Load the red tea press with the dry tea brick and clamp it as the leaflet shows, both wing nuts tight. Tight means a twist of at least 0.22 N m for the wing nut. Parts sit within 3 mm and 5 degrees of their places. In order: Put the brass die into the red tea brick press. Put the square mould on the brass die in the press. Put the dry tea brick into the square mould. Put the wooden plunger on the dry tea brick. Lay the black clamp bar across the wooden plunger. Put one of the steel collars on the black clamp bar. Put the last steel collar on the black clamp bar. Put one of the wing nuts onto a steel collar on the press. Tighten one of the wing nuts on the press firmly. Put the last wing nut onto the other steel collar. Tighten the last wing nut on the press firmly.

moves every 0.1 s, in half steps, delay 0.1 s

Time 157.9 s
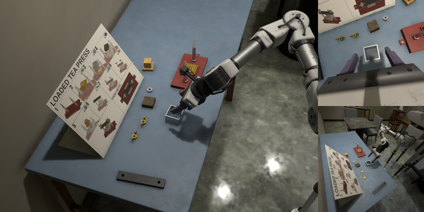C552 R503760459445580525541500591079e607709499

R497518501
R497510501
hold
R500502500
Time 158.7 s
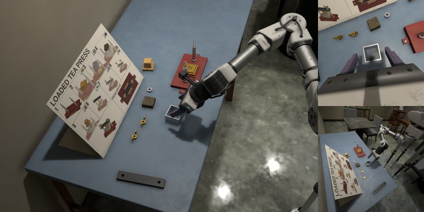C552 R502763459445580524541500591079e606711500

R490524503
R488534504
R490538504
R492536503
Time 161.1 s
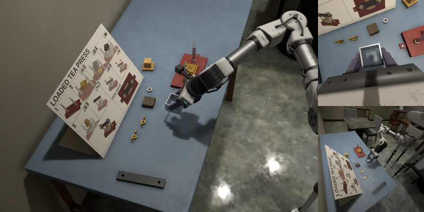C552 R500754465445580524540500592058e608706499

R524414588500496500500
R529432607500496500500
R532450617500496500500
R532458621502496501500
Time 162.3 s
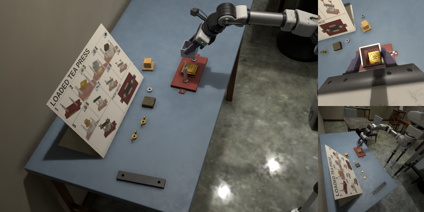C552 R517747520444580521533499594058e637714498

R502570501
R501546498
R501528498
R501514498
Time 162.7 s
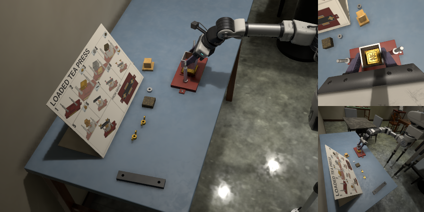C552 R517761521443580520533499595058e639723498

R501506498
hold
R500500500
hold
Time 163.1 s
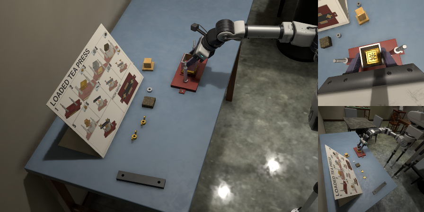C552 R517762521443580520533500595058e639724498

hold
hold
hold
hold
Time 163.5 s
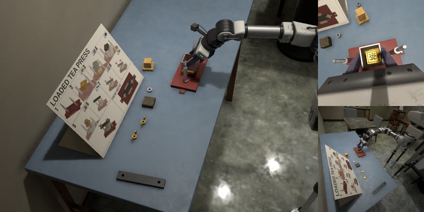C552 R517762521443580520533500595058e639724498

R501504498
R502510496
R501512498
R500510500
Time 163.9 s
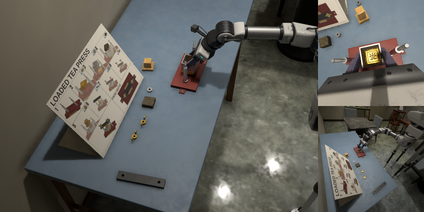C552 R517764520443580520533500595058e639725498

R500510500
R501510498
R501508498
R500506500
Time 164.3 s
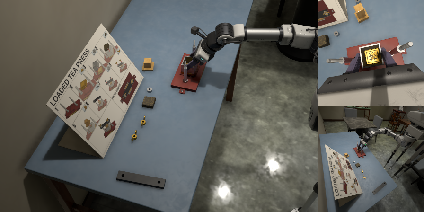C552 R517766520443580520533499595058e639725498

R500502500
hold
hold
R500500500500500500512
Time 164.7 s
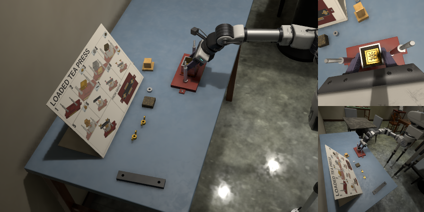C552 R517767520443580520533499595058e639726498

hold
R500498500
hold
hold
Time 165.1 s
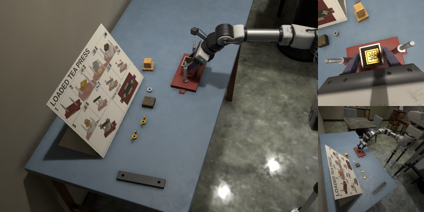C552 R517767520443580520533499595070e639726498

hold
hold
hold
R500490500
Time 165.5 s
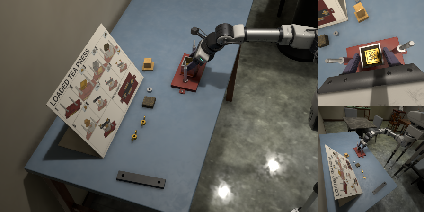C552 R517767520443580520533499595070e639726498

R500476500
R500452500
R500430500
R495408496
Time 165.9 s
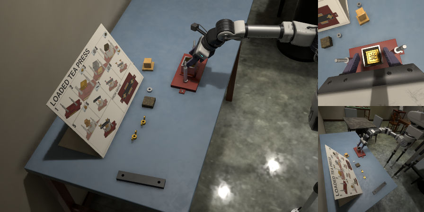C552 R517760520443580520533499595070e639723498

R489398489500500500497
R478412476
R463438459502498501500
R445476439501496503500
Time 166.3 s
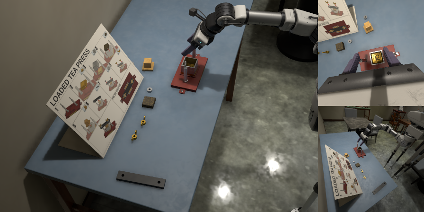C552 R512740515443580520532499595067e634711499

R434504425501494503500
R427530416501494503500
R424542412500494504500
R423550410500494504500
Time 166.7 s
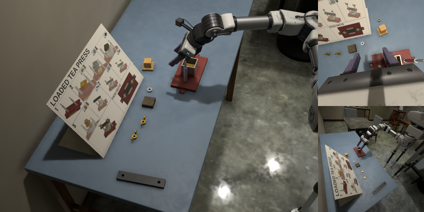C552 R499743501441579518529499596067e624710500

R424550412500494504500
R427552420501494503500
R435556432499494502500
R452558454499496502500
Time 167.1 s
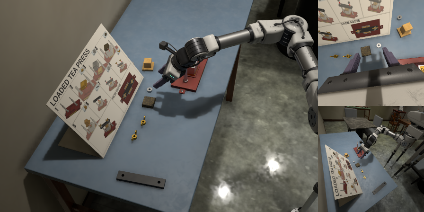C552 R483754484439577516525499597067e608713500

R468554474
R480540490
R488528497
R496518500
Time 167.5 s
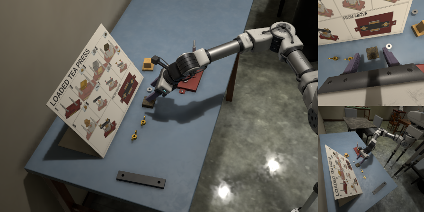C552 R477764479438577515523500597067e598720499

R497510501
hold
R500502500
hold
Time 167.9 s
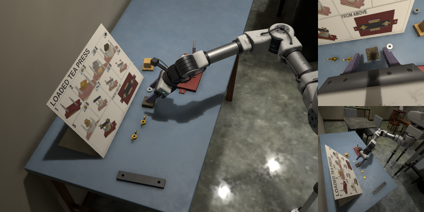C552 R476765479438577515523500597067e598721499

hold
hold
hold
hold
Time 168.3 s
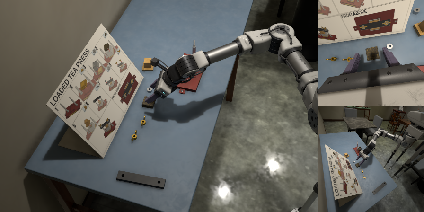C552 R476766479438577515523500597067e598721499

R496510500
R493522501
R488536502
R486542503
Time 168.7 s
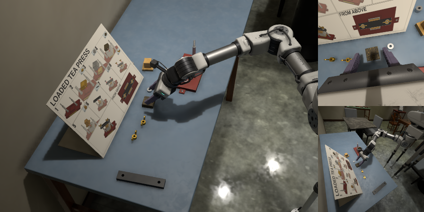C552 R475770479438577515523500597067e597723498

R488538502
R493526501
R497514503
R497510501501498503474
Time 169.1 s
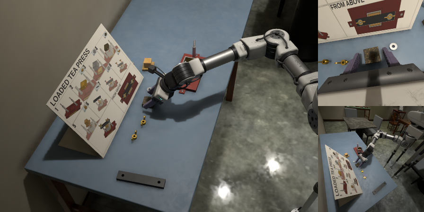C552 R473776480438577515523500597067e595727498

hold
R500504500500500500500
hold
hold
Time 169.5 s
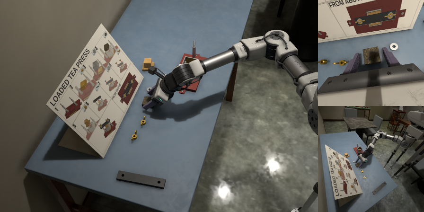C552 R473777480437576515523500597057e596727498

hold
hold
hold
R500500500500500500493
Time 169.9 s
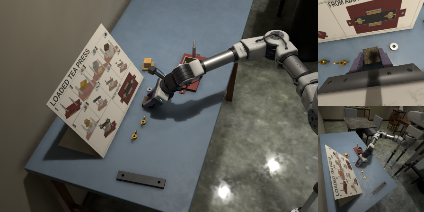C552 R473777480437576515523500597045e596727498

R500500500500500500504
hold
hold
R500488500
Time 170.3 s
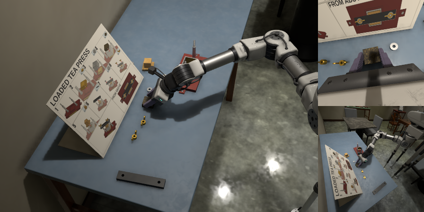C552 R473777480437576515523500597045e596727498

R502474501
R503448503
R507428509
R518414520500502500500
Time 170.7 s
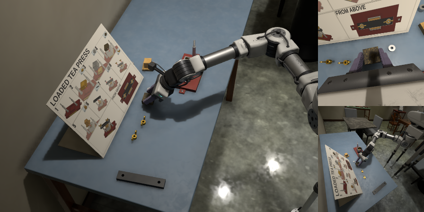C552 R474767480437576515523500597045e597722498

R532410533
R551414549500504500500
R567424564500504500500
R579438576500506500500
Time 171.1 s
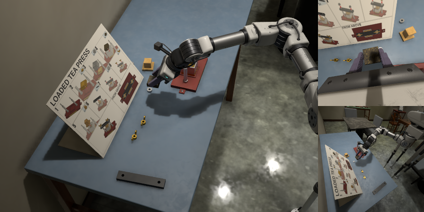C552 R482751488437576516525500597045e604715500

R586448581500506500500
R589454584501506498500
R587458583501506498500
R582476579
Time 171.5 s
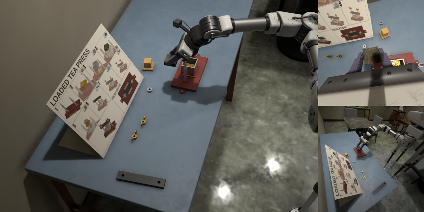C552 R500740505438576519529499596045e622711500

R574498572500504500500
R561532557500504500500
R543558542500504500500
R525570523
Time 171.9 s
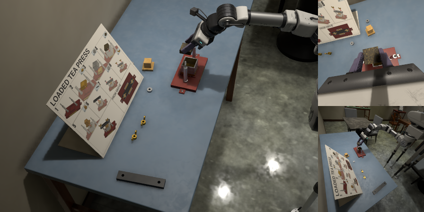C552 R515742518439576521532499595045e637714498

R513564512
R504548502
R500534500
R500518500
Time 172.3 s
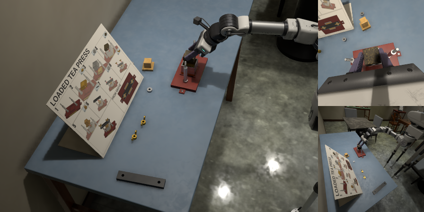C552 R517755520439576522532499595045e641722498

R500512500
hold
hold
hold
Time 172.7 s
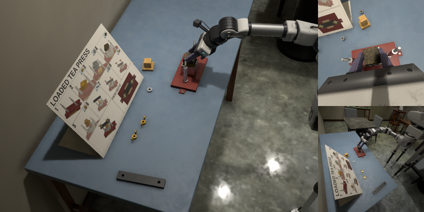C552 R517757520439576522532499595045e641723498

hold
hold
hold
hold
